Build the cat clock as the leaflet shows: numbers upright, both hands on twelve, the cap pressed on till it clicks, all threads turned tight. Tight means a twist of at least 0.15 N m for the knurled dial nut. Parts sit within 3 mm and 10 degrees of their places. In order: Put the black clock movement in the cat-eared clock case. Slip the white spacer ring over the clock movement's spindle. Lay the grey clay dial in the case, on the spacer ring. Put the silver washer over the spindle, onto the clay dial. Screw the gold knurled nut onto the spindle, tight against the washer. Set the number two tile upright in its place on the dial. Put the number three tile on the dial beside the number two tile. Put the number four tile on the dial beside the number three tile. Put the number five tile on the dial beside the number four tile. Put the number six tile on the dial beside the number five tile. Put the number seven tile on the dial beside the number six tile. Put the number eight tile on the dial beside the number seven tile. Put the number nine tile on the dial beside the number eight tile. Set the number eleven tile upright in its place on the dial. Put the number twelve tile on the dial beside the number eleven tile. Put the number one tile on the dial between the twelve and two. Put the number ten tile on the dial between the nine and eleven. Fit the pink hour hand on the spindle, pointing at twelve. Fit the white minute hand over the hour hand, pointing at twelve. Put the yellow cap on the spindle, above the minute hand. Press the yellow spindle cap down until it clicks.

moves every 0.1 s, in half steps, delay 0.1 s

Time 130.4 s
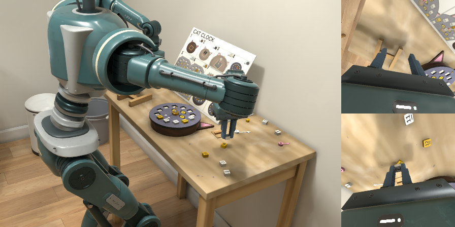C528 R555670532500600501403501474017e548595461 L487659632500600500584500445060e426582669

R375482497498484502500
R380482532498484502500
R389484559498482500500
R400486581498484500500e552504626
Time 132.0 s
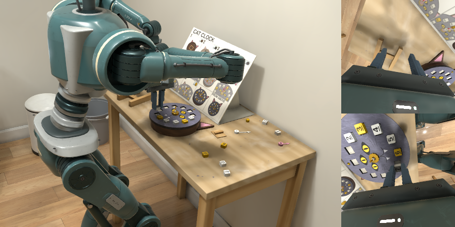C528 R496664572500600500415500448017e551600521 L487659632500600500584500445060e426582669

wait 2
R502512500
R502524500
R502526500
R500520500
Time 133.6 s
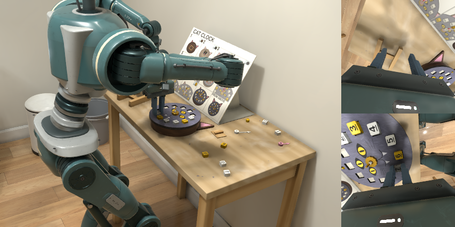C528 R496670572500600500415500448021e550603521 L487659632500600500584500445060e426582669

hold
R503490495
R510474488500498500500
R526470466502490500500
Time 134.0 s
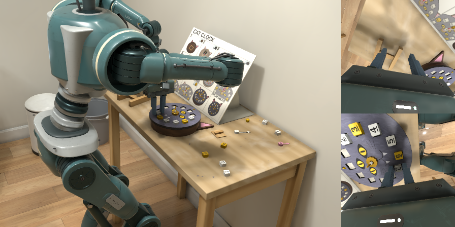C528 R496669571500600499415499448024e551603520 L487659632500600500584500445060e426582669

R548480433500478500500
R565492409500468500507
R572500402500462500500
R572506400500456500500
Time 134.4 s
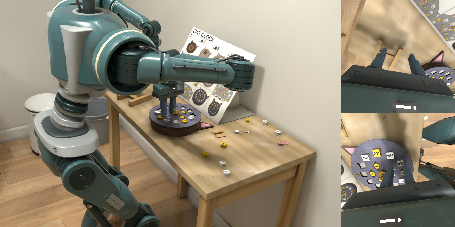C528 R507665557500600500425500433030e555598504 L487659632500600500584500445060e426582669

R574508400500452500500
R574506400500448500500e466476352
R574506400498446500500
R574506400498446498500
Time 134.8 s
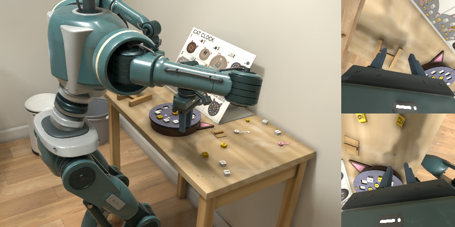C528 R523666536500600501453500412031e552594471 L487659632500600499584500445060e426582669

R574508400500446498500
R574508400500448500500
R574506400500450500500
R572508402500456498500
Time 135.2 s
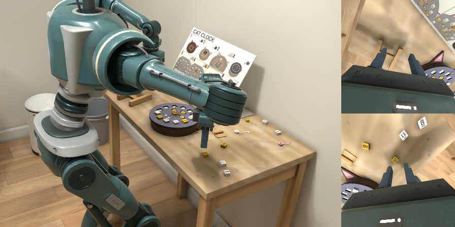C528 R539668515500600500489500401031e537593445 L487659632500600500584500445060e426582669

R571512406500460498500
R558518421498470500500
R540522445498480500500
R522518469
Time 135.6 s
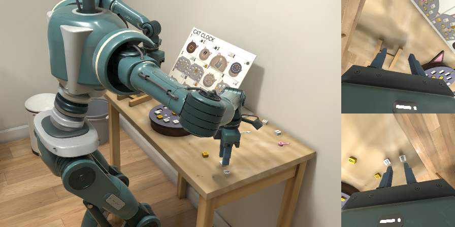C528 R552671497499600500514500401031e523593432 L487659632500600500584500445060e426582669

R508510490500496498500
R502502498
hold
hold
hold
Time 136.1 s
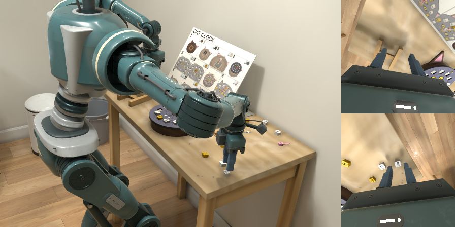C528 R554673495500600500517500401031e521593431 L487659632500600500584500445060e426582669

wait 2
R500518502500498500500
R500534502
R500538500
R500528500
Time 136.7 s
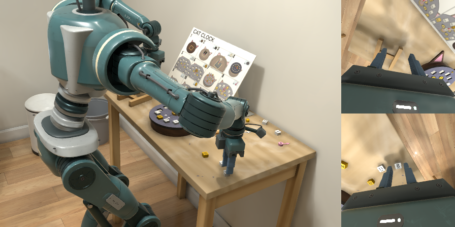C528 R554677495500600500518500402031e523593432 L487659632500600500584500445060e426582669

hold
R500504500
hold
R500500500500500500479
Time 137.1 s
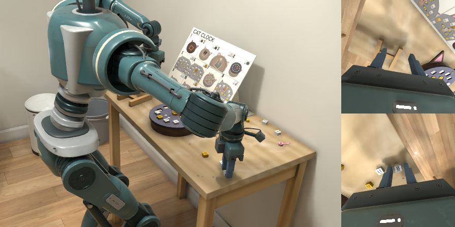C528 R554680495500600500518500402031e524593433 L487659632500600500584500445060e426582669

hold
hold
hold
hold
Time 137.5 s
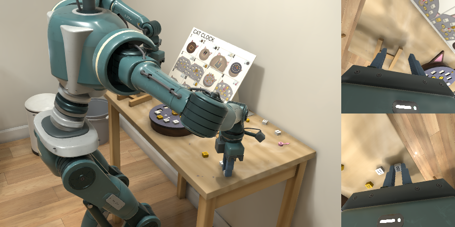C528 R554680495500600500518500402017e524593433 L487659632500600500584500445060e426582669

R500500500500500500493
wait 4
R493480507
R484458522500498500500
R466450554500494500500
R448458586500490500500
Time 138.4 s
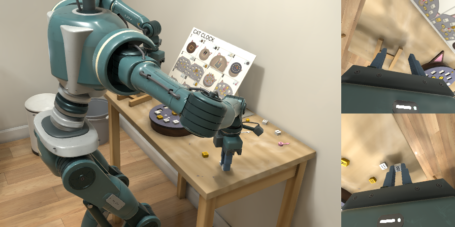C528 R552674498500600500519500402017e524593432 L487659632500600500584500445060e426582669

R433470605498488500500e572492563 Le498500500
R430480608500486502500e584490585
R430484610500486500500
R428488610500484502500
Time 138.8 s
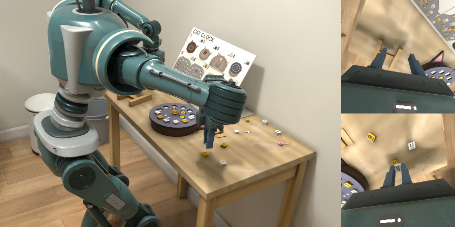C528 R538668519500600500528500404017e537592444 L487659632500600500584500445060e426582669

R428486610500484502500
R428486610500484500500
R431486612502484500500e545498652
R429486612502484500500e528498658
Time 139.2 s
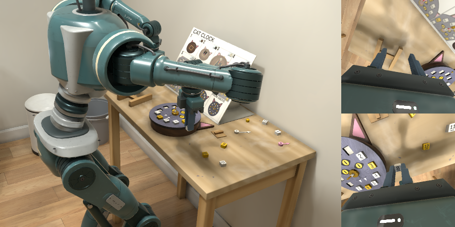C528 R523665543501600499538499408017e552592472 L487659632500600500584500445060e426583669

R431486612500484502500e511496655
R428486610500486502500e495504648
R430488610502488500500e481504640
R435494603502488500500
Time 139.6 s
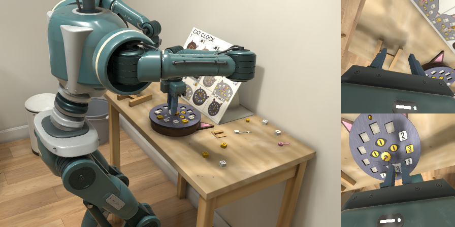C528 R508662566500600499548499412017e555592505 L487659632500600500584500445060e426582669

R451506579
R467514549500496502500
R484512524
R496504509502498500500
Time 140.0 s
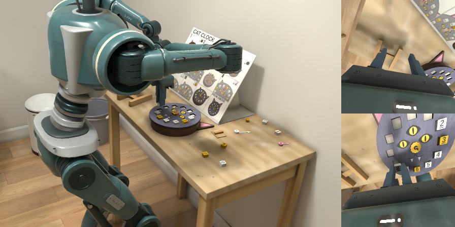C528 R498664580500600499552500415017e549594526 L487659632500600500584500445060e426583669

hold
hold
hold
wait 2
R502512500
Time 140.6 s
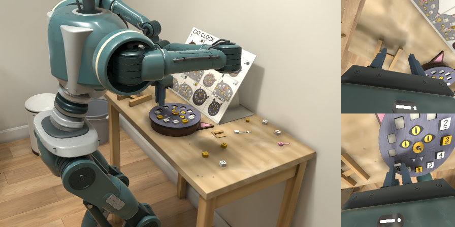C528 R498664581500600500553500415017e549594527 L487659632500600500584500445060e426583669

R502524500
R502526500498502500500
R500520500
R500514500
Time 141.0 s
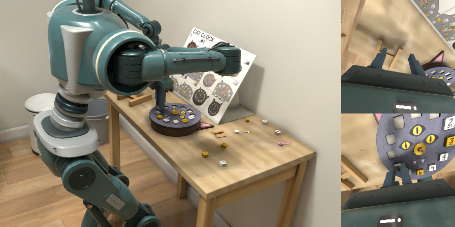C528 R498668581500600500552500415017e549596527 L487659632500600500584500445060e426583669

R500510500
R500506500
hold
hold
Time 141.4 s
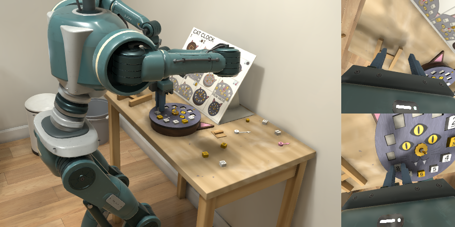C528 R498670581500600500552500415017e549598527 L487659632500600500584500445060e426583669

hold
hold
R500500500500500500510
R500500500500500500507
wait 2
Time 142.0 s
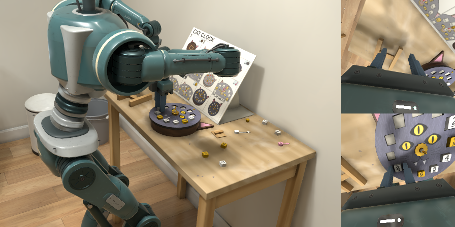C528 R498670581500600500552500415024e549598527 L487659632500600500584500445060e426583669

R500490500
R502468498500498500500
R514454479500496500500
R533450451500492500500
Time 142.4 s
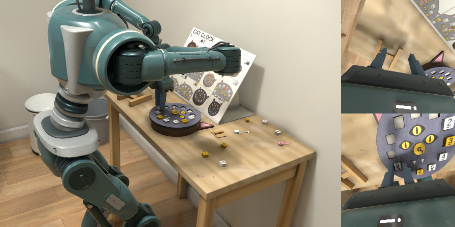C528 R498666580500600500553500415024e549596527 L487659632500600500584500445060e426583669

R552466424500488500500
R564492412500484500500
R571514408500482500507
R578522413500480500500
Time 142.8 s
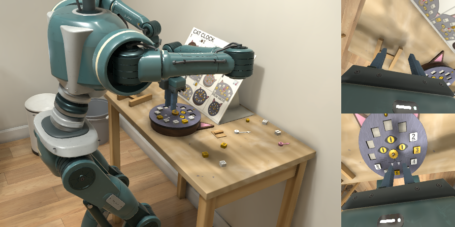C528 R510661564500600500561500420025e554591509 L487659632500600500584500445060e426583669

R586526421500480500500e498496378
R592526429500478500500
R598524438500480500500
R601526443498480500500
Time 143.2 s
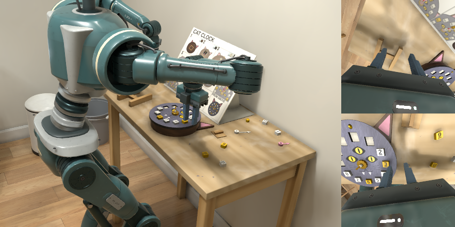C528 R528666548500600501572501430031e555591482 L487659632500600500584500445060e426582669

R602524447498482498500
R600522451500484498500
R586520460500488498500
R564516473500492500500
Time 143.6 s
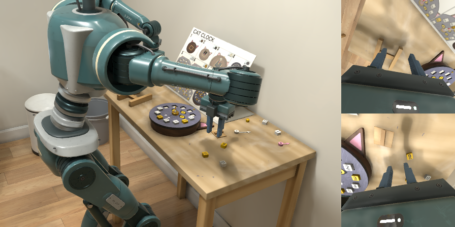C528 R550671538500600500580500439031e550592467 L487659632500600500584500445060e426582669

R536508487
R515502495
hold
R500500500
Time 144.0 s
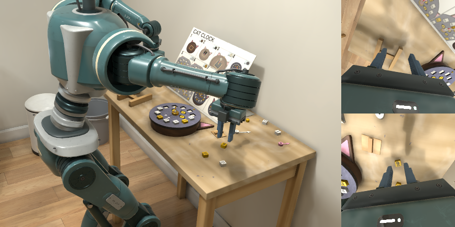C528 R556673535500600500581500441031e549592464 L487659632500600500584500445060e426582669

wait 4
R500518500500498500500
R500536500
R500538500500498500500
R500528500e503502505
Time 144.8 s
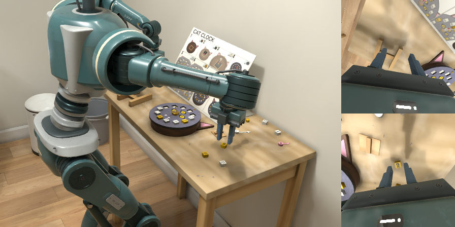C528 R556676535500600500582500442031e549594465 L487659632500600500584500445060e426582669

hold
R500504500
hold
R500500500500500500479
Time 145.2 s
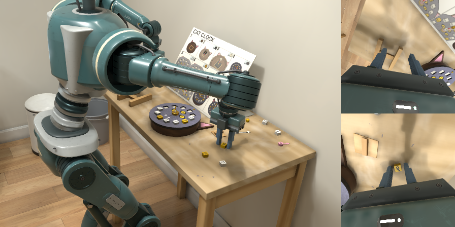C528 R556680535500600500582500443031e550594466 L487659632500600500584500445060e426582669

hold
hold
R500500500
hold
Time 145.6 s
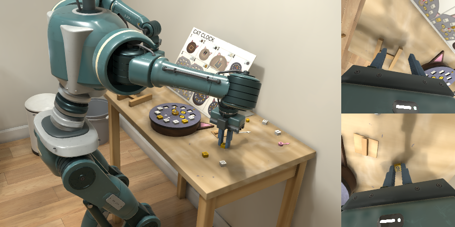C528 R556680535500600500582500443017e550594466 L487659632500600500584500445060e426582669

R500500500500500500493
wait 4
R498480502500502500500
R494458511
R481442536500506500500
R464440564500510500500
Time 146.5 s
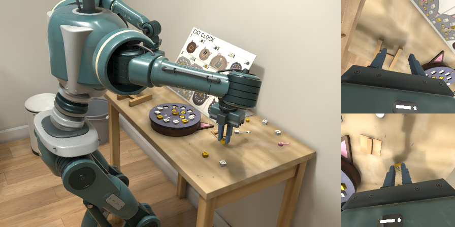C528 R555674537500600500581500442017e550593466 L487659632500600500584500445060e426582669

R452452587500514500500
R447470600500518500500
R439482602500520500500e520492610
R430488598500520500500
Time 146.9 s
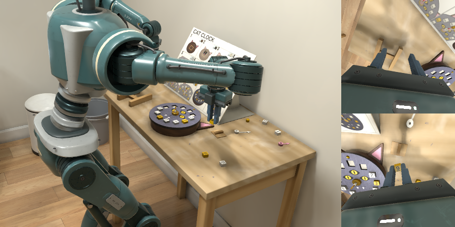C528 R545666555500600500574500433017e554590480 L487659632500600500584500445060e426582669

R422488589500520500500
R414490581500520502500
R407488574502520500500
R401490565502520500500
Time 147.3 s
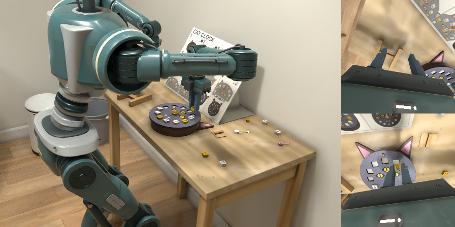C528 R528663573500600500563500423017e555590503 L487659632500600500584500445060e426582669

R400492559500518500500e478498594 Le498500500
R408498551500514502500e474500585
R430508537500508500500
R456514523500504500500
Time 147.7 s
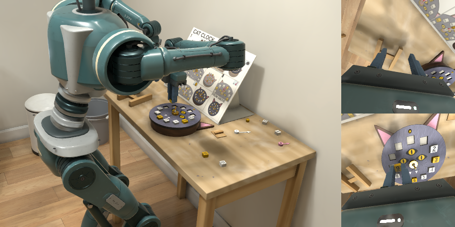C528 R508662585500600500554500416017e551590523 L487659632500600500584500445060e426582669

R480512510
hold
hold
hold
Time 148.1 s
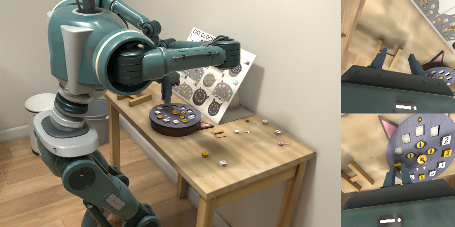C528 R504664587500600500553500415017e548592528 L487659632500600500584500445060e426582669

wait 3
R500512500
R500524500
R500526500
R500520502
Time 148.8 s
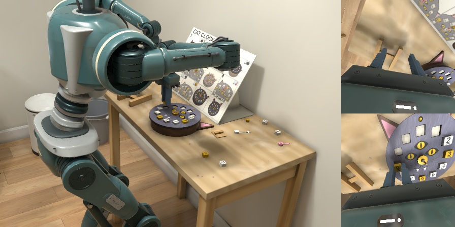C528 R504666587500600500553500415017e548593528 L487659632500600500584500445060e426582669

R500516500
R500512500
hold
hold
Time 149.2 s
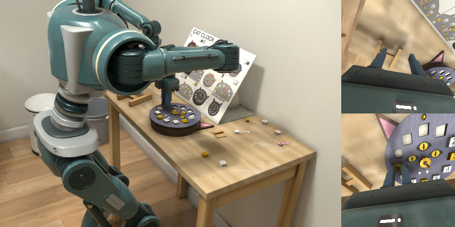C528 R504670587500600500553500415017e548595529 L487659632500600500584500445060e426582669

R500500500
hold
hold
R500500500500500502510
R500500500500500502507
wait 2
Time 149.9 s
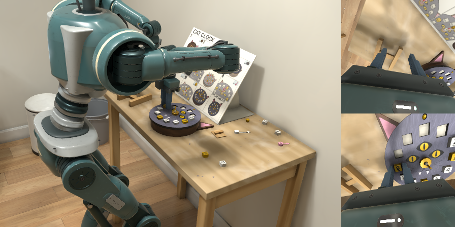C528 R504670587499600500553500415024e548595528 L487659632500600500584500445060e426582669

R502486500500502500500
R502464498500506500500
R511440482500516500500
R524426456500532500500
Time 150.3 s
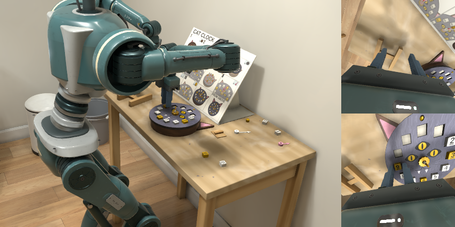C528 R504667587499600500552500414024e548594528 L487659632500600500584500445060e426582669

R543438428500546500500
R556472405500556500500
R564504391500564500507
R565520387500572500500
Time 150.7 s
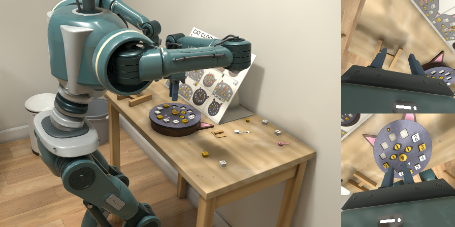C528 R512655573500600501524501403024e554587511 L487659632500600500584500445060e426582669

R563524389498576500500e499506364
R565524389498578500500e486506358
R566524391500576500500e470510363
R566526391500576500500
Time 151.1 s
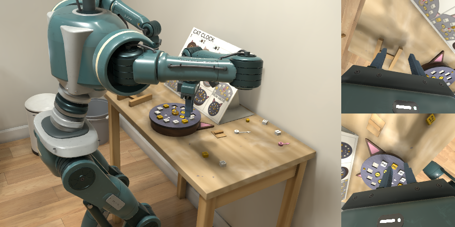C528 R526660550500600501470500405031e554589481 L487659632500600499584500445060e426582669

R565526389498574500500
R565524389498570500500
R564526391500564500500
R563528396500554500500
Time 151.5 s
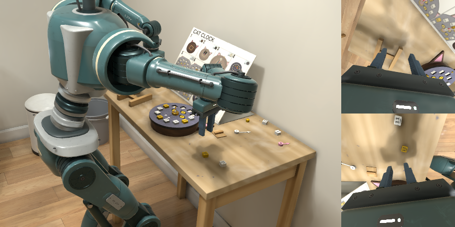C528 R540665527500600500425500434031e543592453 L487659632500600499584500445060e426582669

R552530414498542500500
R537530440498528498500
R520524467500514498500
R508512488
